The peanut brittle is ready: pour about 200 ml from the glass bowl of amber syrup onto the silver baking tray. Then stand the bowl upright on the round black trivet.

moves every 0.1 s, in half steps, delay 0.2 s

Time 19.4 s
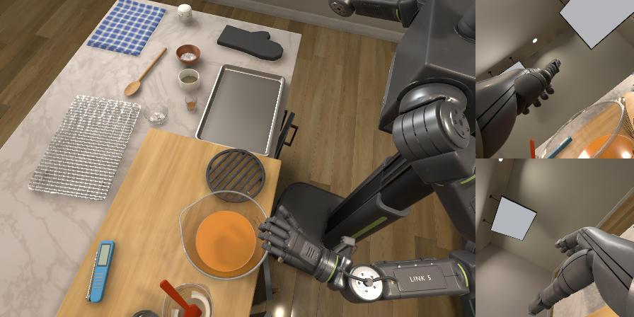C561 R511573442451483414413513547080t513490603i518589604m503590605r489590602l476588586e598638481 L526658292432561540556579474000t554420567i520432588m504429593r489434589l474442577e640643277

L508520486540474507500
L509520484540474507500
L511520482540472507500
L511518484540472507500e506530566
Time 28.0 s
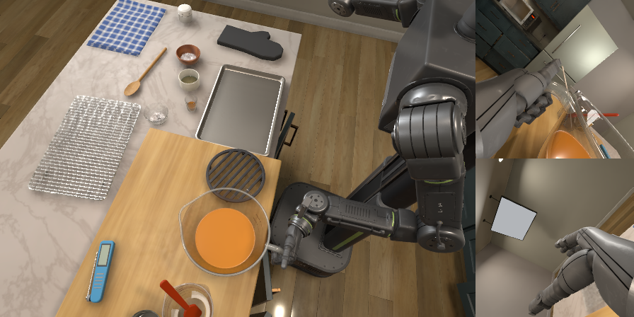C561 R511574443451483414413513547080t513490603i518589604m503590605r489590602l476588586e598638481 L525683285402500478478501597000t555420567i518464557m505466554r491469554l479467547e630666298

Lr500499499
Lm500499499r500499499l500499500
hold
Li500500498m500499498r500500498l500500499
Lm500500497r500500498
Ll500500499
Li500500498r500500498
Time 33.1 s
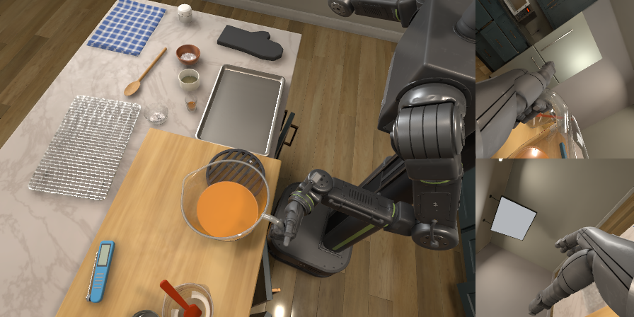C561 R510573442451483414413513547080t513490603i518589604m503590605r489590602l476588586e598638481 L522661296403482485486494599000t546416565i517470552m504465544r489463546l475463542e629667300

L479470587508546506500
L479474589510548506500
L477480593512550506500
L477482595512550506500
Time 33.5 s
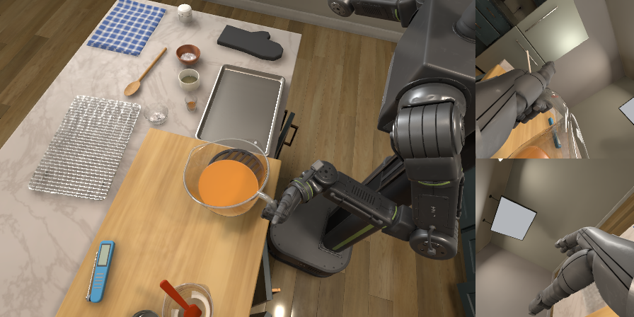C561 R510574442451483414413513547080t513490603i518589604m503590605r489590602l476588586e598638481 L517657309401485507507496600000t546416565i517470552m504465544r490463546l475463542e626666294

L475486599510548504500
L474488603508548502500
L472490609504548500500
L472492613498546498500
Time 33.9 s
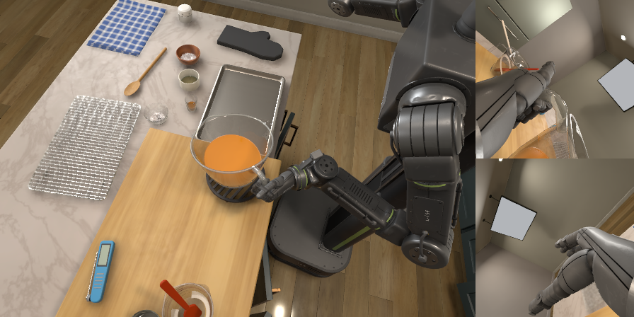C561 R510574442451483414413513547080t513490603i518589604m503590605r489590602l476588586e598638481 L513655326407484533534495594000t546416565i517470552m504465544r489463546l475463542e621667290

L474496617494544498500
L478500621488542496500
L482504621484540495500
L486506620480536495500
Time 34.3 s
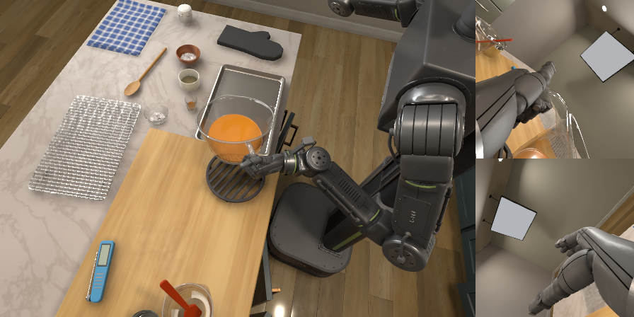C561 R510574442451483414413513547080t513490603i518589604m503590605r489590602l476588586e598638481 L508655345418489556557499583000t546416565i517470552m504465544r490463546l475463542e610670289

L492506610480530497500
L497506598480526497500
L499504580482520497500
L502502564486516498500r500499498
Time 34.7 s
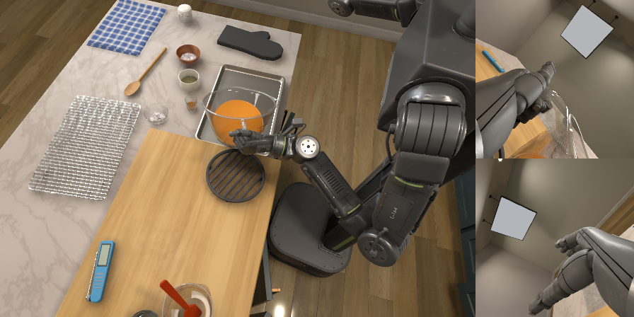C561 R510574443451483414413513547080t513490603i518589604m503590605r489590602l476588586e598638481 L505658365431501572572510569000t546416565i517470552m504465544r490463546l475463542e598674292

L504502548490512498500
L505500534494510498500
L505498520
hold
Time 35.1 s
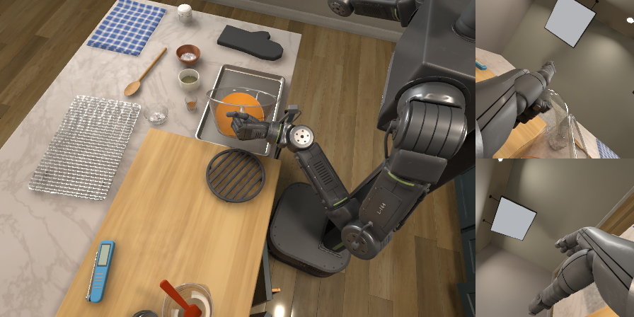C561 R510574443451483414413513547080t513490603i518589604m503590605r489590602l476588586e598638481 L505660379438512578578520559000t546416565i517470552m504465544r490463546l475463542e589676296

hold
L504492498510500494500r500499498
L504492498512500494500
L504492498514500494500
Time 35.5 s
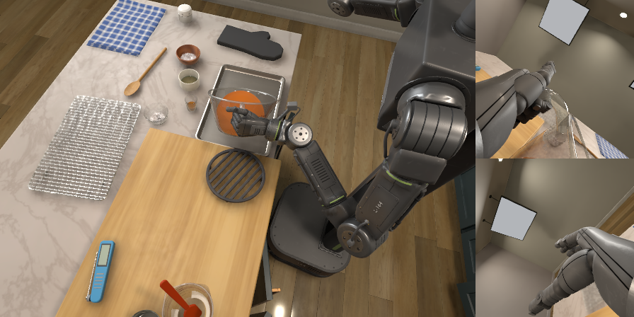C561 R510574443451483414413513547080t513490603i518589604m503590605r489590602l476588586e598638481 L505661381440514579579522557000t546416565i517470552m504465544r490463546l475463542e588676297

hold
hold
hold
L506488504504500496500
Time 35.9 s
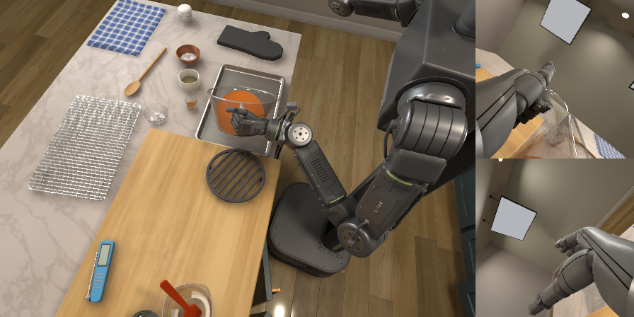C561 R510574443451483414413513547080t513490603i518589604m503590605r489590602l476588586e598638481 L505661381440512579580520557000t546416565i517470552m504465544r490463546l475463542e588676297

L506484510496500496500
L507478522488500498500
L507474532482500497500
L509474538478500499500
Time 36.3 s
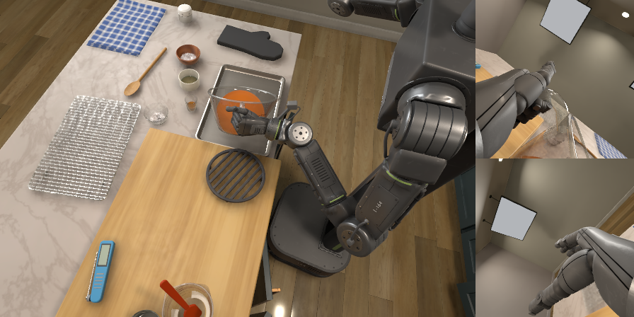C561 R511574443451483414413513547080t513490603i518589604m503590605r489590602l476588586e598638481 L505660381440514579580521557000t546416565i517470552m504465544r490463546l475463542e588676298

L509474542478500499500
L509478540480502499500
L509480536482502497500
L509484526486502498500
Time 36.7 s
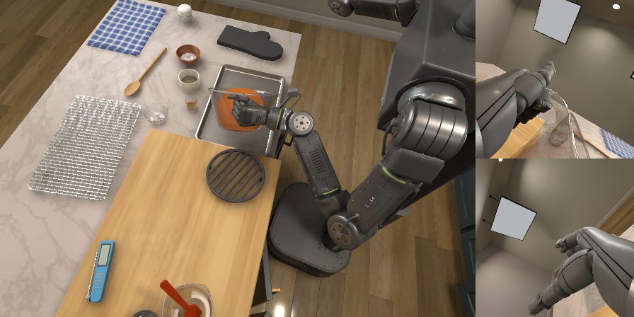C561 R510574443451483414413513547080t513490603i518589604m503590605r489590602l476588586e598638481 L505658388439527575579531553000t546416565i517470552m504465544r490463546l475463542e581678304

L509488518492500498500r500499498
L506490508498500498500
hold
hold
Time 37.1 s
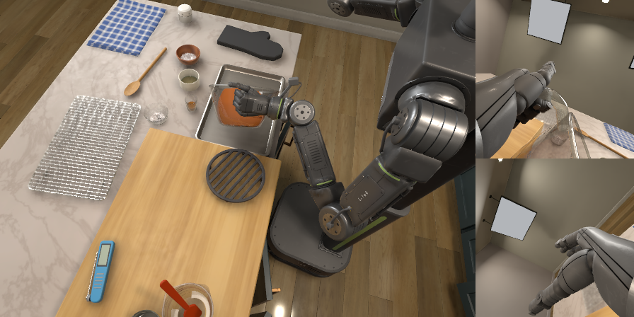C561 R510574443451483414413513547080t513490603i518589604m503590605r489590602l476588586e598638481 L506657393440534572579537549000t546416565i517469552m504465544r490463546l475463542e578678307

L504492498504500496500r500499498
hold
hold
L506492496
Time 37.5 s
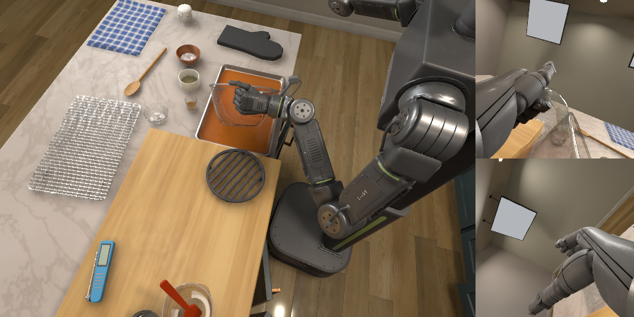C561 R511574443451483414413513547080t513490603i518589604m503590605r489590602l476588586e598638481 L506657394440535572579538548000t546416565i517469551m504465544r490463546l475463542e578678308

hold
hold
hold
L504492496
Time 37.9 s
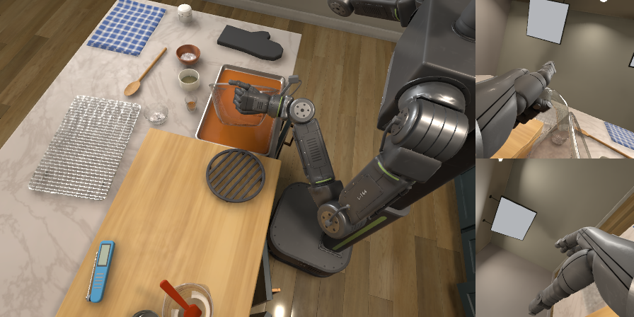C561 R511574443451483414413513547080t513490603i518589604m503590605r489590602l476588586e598638481 L506657394440535572579538548000t546416565i517469551m504465544r490463546l475463542e578678308

hold
hold
hold
hold
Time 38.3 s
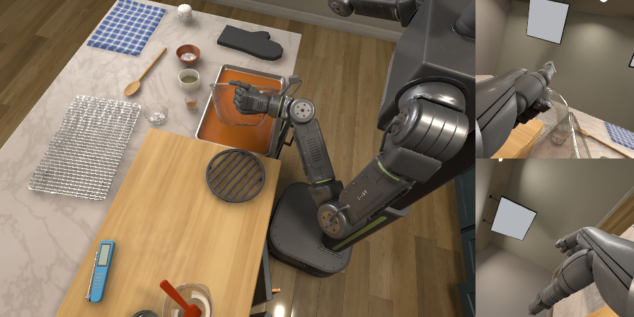C561 R511574443451483414413513547080t513490603i518589604m503590605r489590602l476588586e598638481 L506657394440535572579538548000t546416565i517469551m504465544r490463546l475463542e578678308

hold
hold
hold
hold
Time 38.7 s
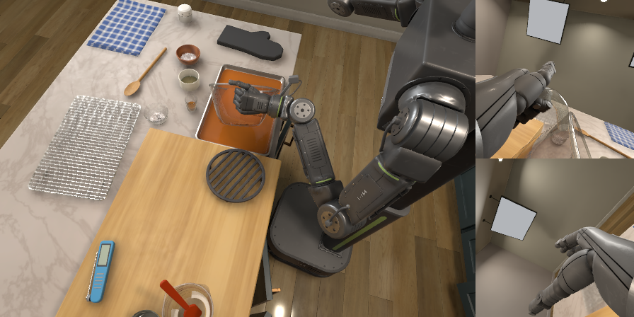C561 R511574443451483414413513547080t513490603i518589604m503590605r489590602l476588586e598638481 L506657394440535572579538548000t546416565i518469551m504465544r490463546l475463542e578678308

hold
hold
hold
hold
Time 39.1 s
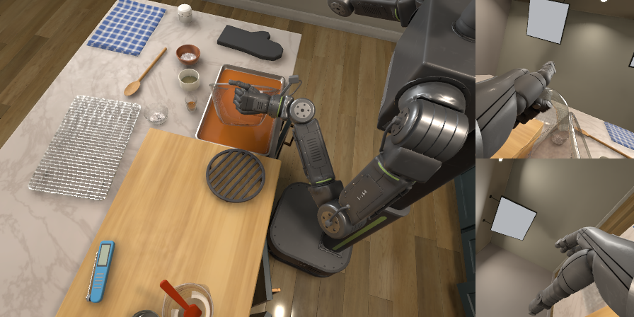C561 R511574443451483414413513547080t513490603i518589604m503590605r489590602l476588586e598638481 L506657394440535572579538548000t546416565i518469551m504465544r490463546l475463542e578678308

hold
L504494492506500496500
L503498474520500497500
L502502452534500495500
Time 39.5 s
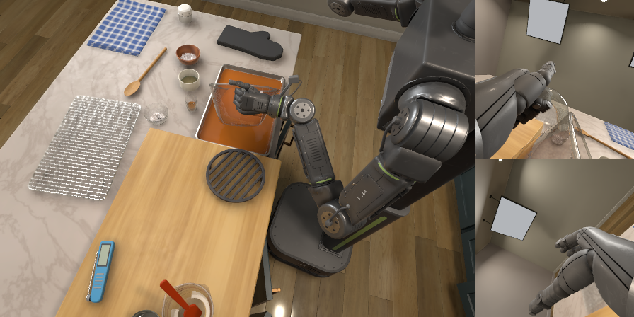C561 R511574443451483414413513547080t513490603i518589604m503590605r489590602l476588586e598638481 L506657394440535572579538548000t546416565i518469551m504465544r490463546l475463542e578678308

L500510436544500494500
L498512434548500494500
L500514444544500494500
L499514460536498493500
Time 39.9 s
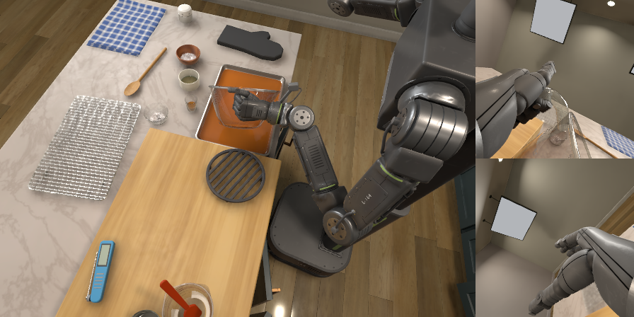C561 R511574443451483414413513547080t513490603i518589604m503590605r489590602l476588586e598638481 L505658388440526576580530552000t546416565i518469551m504465544r490463546l475463542e582677302

L501508476524498495500
hold
L504496496510500496500
hold
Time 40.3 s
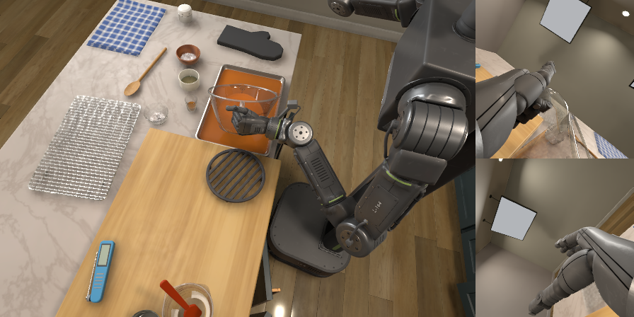C561 R511574442451483414413513547080t513490603i518589604m503590605r489590602l476588586e598638481 L505660381440513579580519557000t546416565i517469551m504465544r490463546l475463542e588676297

hold
hold
hold
hold
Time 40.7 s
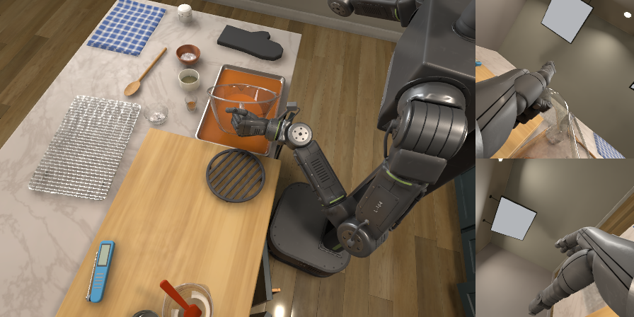C561 R510574443451483414413513547080t513490603i518589604m503590605r489590602l476588586e598638481 L505661381440512579580518557000t546416565i517469551m504465544r490463546l475463542e588676297

L506490498
hold
hold
L506492498
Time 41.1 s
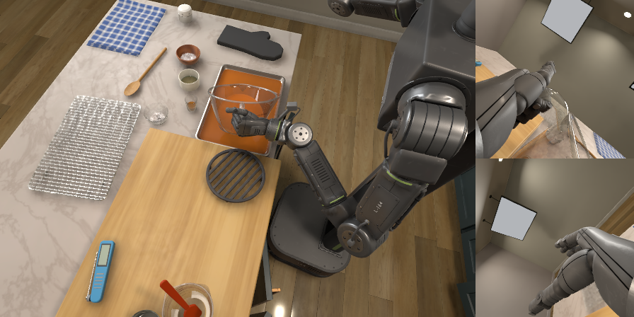C561 R511574443451483414413513547080t513490603i518589604m503590605r489590602l476588586e598638481 L505661381440512579580518557000t546416565i517469551m504465544r490463546l475463542e588676297

hold
hold
hold
hold
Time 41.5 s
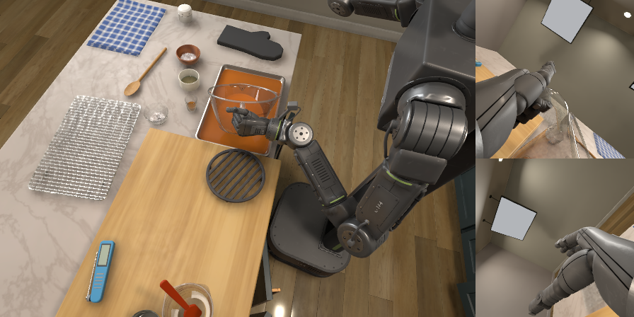C561 R511574443451483414413513547080t513490603i518589604m503590605r489590602l476588586e598638481 L505660381440512579580518557000t546416565i517469551m504465544r490463546l475463542e588676297

hold
hold
hold
hold
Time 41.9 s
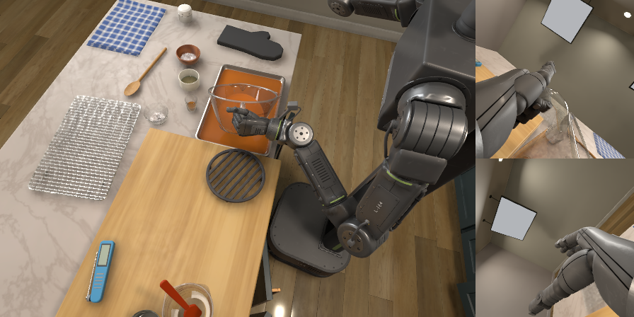C561 R511574443451483414413513547080t513490603i518589604m503590605r489590602l476588586e598638481 L505660381440512579580518557000t546416565i517469551m504465544r490463546l475463542e588676297

hold
hold
hold
hold
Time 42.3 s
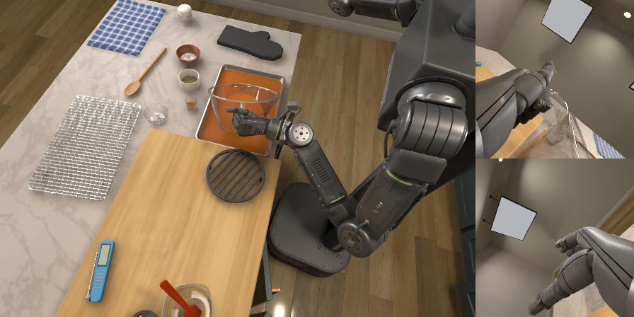C561 R511574443451483414413513547080t513490603i518589604m503590605r489590602l476588586e598638481 L505660381440512579580518557000t546416565i517469551m504465544r490463546l475463542e588676297

hold
hold
hold
hold
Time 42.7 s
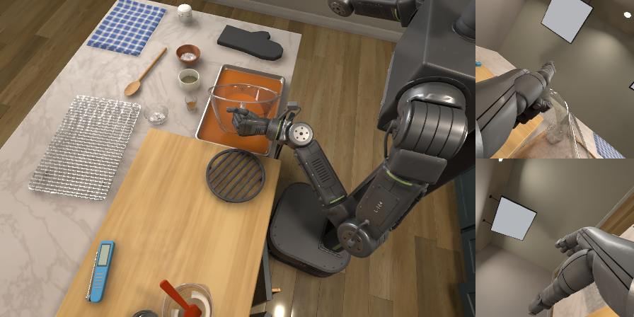C561 R511574443451483414413513547080t513490603i518589604m503590605r489590602l476588586e598638481 L505660381440512579580518557000t546416565i517469551m504465544r490463546l475463542e588676297

hold
hold
hold
hold
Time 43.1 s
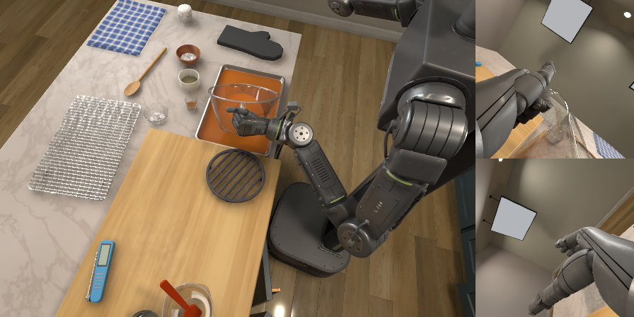C561 R511574443451483414413513547080t513490603i518589604m503590605r489590602l476588586e598638481 L505660381440512579580518557000t546416565i517469551m504465544r490463546l475463542e588676297

hold
hold
hold
hold
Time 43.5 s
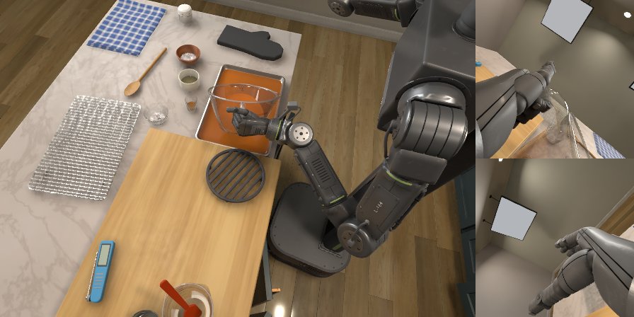C561 R511574443451483414413513547080t513490603i518589604m503590605r489590602l476588586e598638481 L505660381440512579580518557000t546416565i517469551m504465544r490463546l475463542e588676297

hold
L504492490512500496500
L503490482518500497500
L501488468526500495500
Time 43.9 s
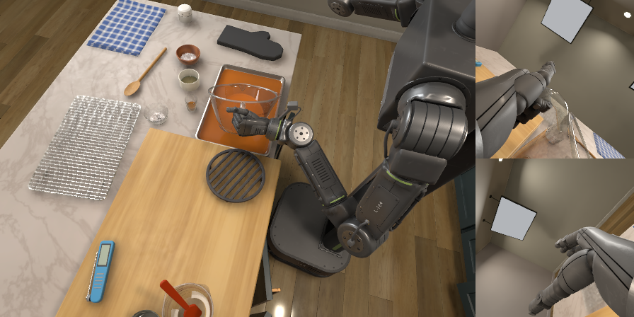C561 R511574443451483414413513547080t513490603i518589604m503590605r489590602l476588586e598638481 L505660381440512579580518557000t546416565i517469551m504465544r490463546l475463542e588676297

L500486456534498495500
L498486440544498494500
L499486426550498494500
L497488412554498494500
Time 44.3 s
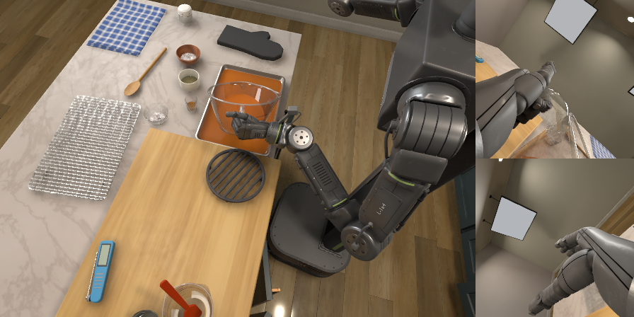C561 R511574443451483414413513547080t513490603i518589604m503590605r489590602l476588586e598638481 L505660377441505580580513558000t546416565i517469552m504465544r490463546l475463542e590675294

L495492402556498494500
L494496388554498492500
L494500378550496494500e559474466
L495504368538496493500
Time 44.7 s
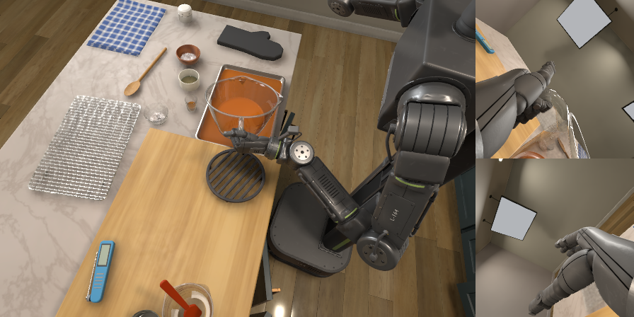C561 R511574443451483414413513547080t513490603i518589604m503590605r489590602l476588586e598638481 L504658363440487579580497560000t546416565i517469552m504465544r490463546l475463542e598672289

L493510366526496495500
L494518374518496497500e539464461
L494524388518496497500e523466463
L497530408520496497500e505468462
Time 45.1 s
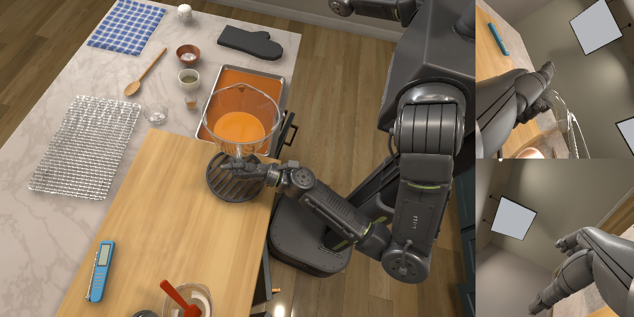C561 R511574443451483414413513547080t513490603i518589604m503590605r489590602l476588586e598638481 L502659342439475575579485559000t546416565i517469552m504465544r490463546l475463542e608666281

L497530426524496495500
L500528446522496497500
L499522462520496497500
L503520480
